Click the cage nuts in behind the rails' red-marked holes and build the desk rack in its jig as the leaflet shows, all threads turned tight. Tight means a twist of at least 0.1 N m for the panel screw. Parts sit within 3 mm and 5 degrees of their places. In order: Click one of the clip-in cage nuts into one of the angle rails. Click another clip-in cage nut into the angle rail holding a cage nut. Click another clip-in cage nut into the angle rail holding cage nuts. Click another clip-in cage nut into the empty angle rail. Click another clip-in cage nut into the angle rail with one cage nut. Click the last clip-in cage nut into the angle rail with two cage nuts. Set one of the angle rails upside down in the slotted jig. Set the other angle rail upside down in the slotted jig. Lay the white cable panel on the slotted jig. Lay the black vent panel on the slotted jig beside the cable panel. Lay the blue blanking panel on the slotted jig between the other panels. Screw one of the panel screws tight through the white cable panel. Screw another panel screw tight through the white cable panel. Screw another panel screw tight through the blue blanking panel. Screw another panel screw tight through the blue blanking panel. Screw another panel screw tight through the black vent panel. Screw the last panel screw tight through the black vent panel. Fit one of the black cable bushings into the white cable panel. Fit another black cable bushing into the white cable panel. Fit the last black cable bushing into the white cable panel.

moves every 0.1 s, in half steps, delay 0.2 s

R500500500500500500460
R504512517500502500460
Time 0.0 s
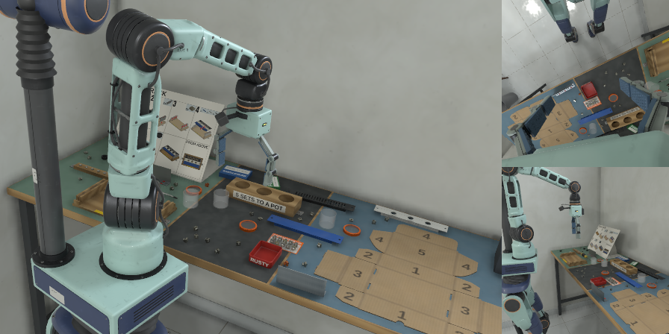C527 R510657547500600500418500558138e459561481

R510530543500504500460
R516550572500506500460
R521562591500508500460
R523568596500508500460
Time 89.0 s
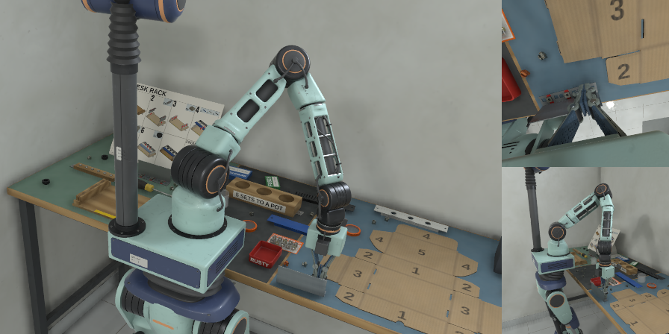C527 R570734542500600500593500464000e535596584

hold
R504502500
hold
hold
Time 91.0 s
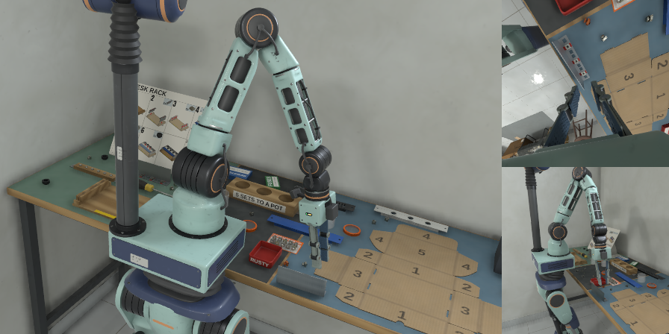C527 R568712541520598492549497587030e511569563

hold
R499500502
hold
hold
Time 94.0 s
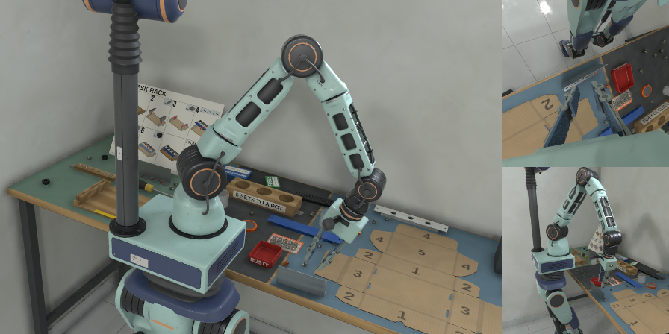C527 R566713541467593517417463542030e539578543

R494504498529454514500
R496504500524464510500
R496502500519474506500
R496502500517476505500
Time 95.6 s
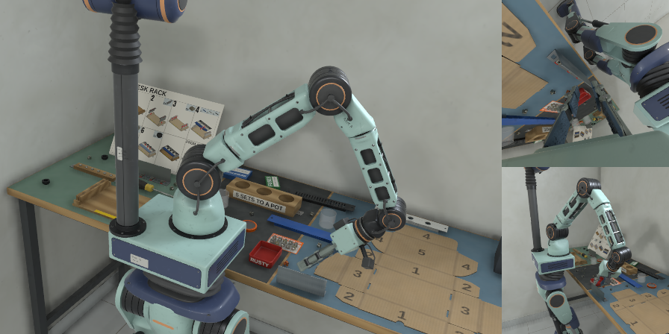C527 R561717541440577523443478421030e553591528

R498504499513482495500
Re500504480
hold
Re499502482
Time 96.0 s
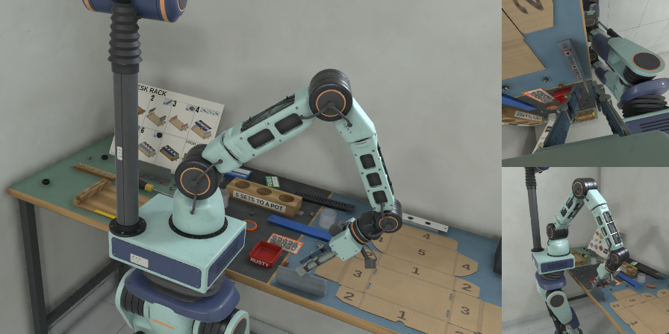C527 R559719540440577522465500406030e553591521

hold
Re498504484
R499500502502500501500
hold
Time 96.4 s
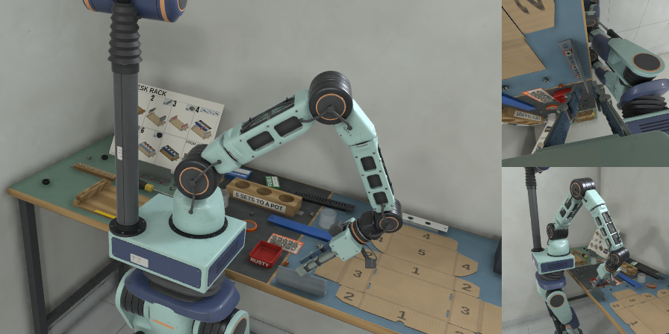C527 R559719540440577522465499406030e552592517

hold
R500522500500500500492e512514488
R500544500e520532474
R501552498e523540466
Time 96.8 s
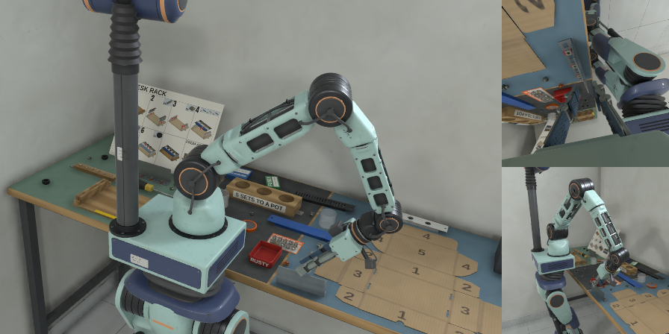C527 R559719541440577523465500406030e552592516

R500546500501500498500e518536468
R500528500
hold
R500500500
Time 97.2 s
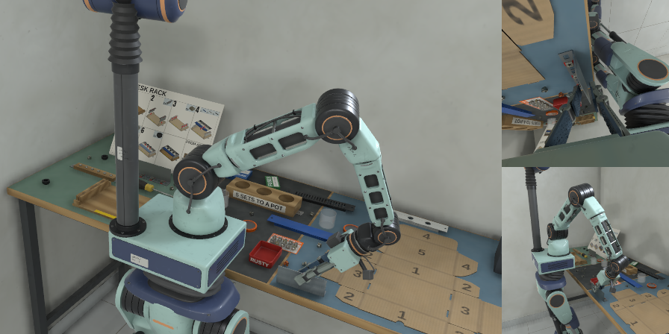C527 R559728540440577523465500406022e557600510

R500500500500500500478
R500500500
hold
hold
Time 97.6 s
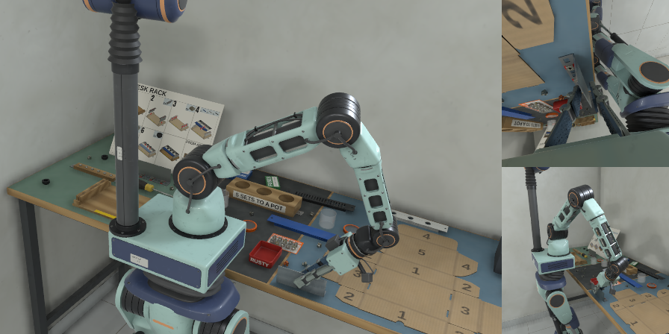C527 R559730540440577523465501406016e557601509

hold
hold
R500464500
R501426503500502500500
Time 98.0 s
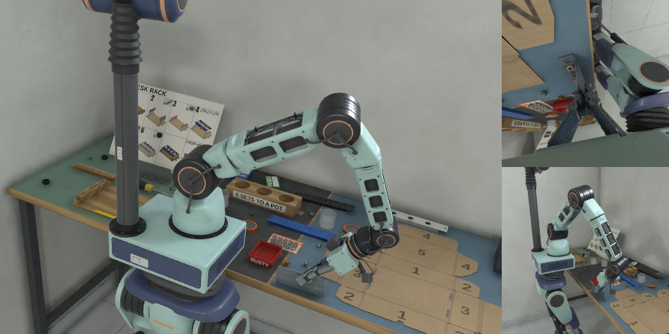C527 R559730540440577523465501406001e557601509

R500388511499504497500
R497374527498508495500
R493400573491522485500
R487444620484538476500
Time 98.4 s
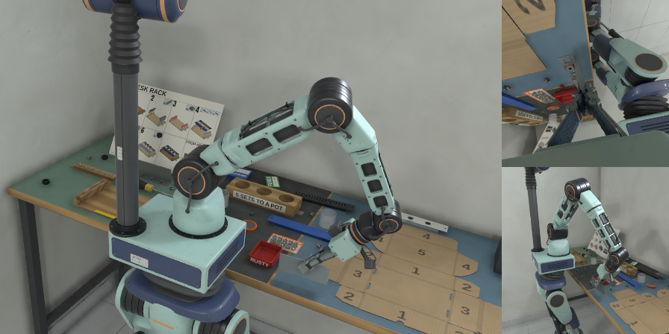C527 R559716541442578524463501407001e550591511

R468478643480544470500
R451494638479544472500
R441500610483536478500
R446500583487526484500
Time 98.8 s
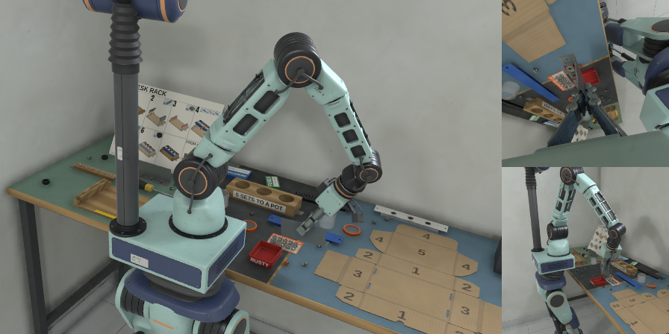C527 R556701563462589526443499418001e530572524

R453500561491520490500
R459500546492514492500
R446500551490516492500
R427500565487522490500
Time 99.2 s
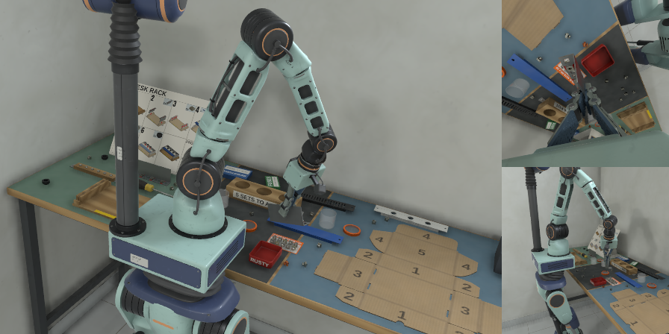C527 R544701583480596522426499433001e515565535

R411498567483524489500
R405498562483526489500
R409500551484526491500
R419500542487522495500
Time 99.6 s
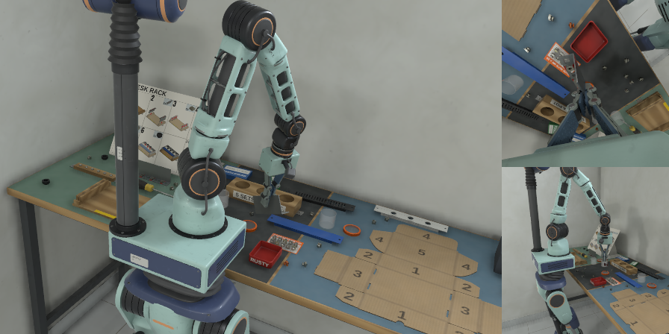C527 R529702595490599514417499444001e505563543

R433500531489518495500
R446500521491514496500
R435498521488516497500
R403498525482526497500
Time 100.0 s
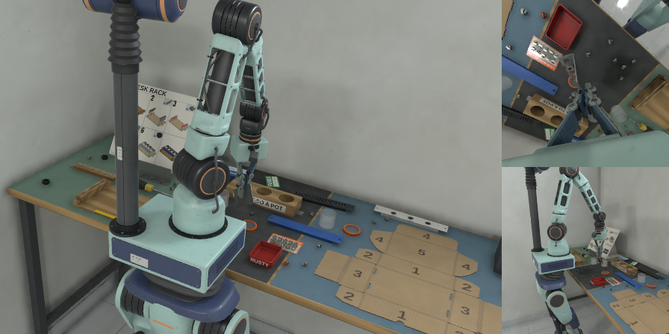C527 R511702604498600504409500458001e499563549

R380500522476532494500
R379500510474532494500
R396500500476530496500
R428500496481524499500
